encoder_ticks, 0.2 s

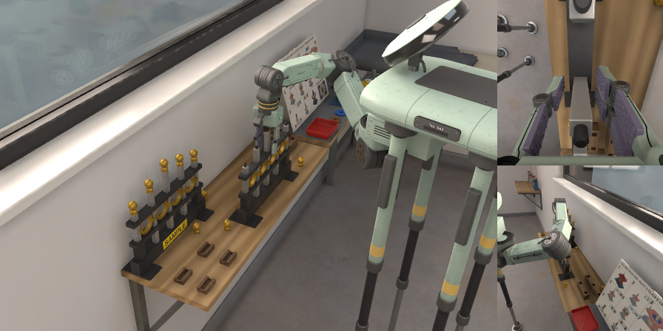R joints 36 114 -65 120 -57 97 -13, 526 191 201, 0 0 -100, 97 26 0, 40. Torso joints 583. Base. Camera -439 1330 1096, 57 -62 -55, -74 -68 0
2458,3342,1308,3414,1400,3156,1896,40,583,0,0,2048

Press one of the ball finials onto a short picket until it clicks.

2432,3363,1316,3383,1417,3167,1903,40,583,0,0,2048
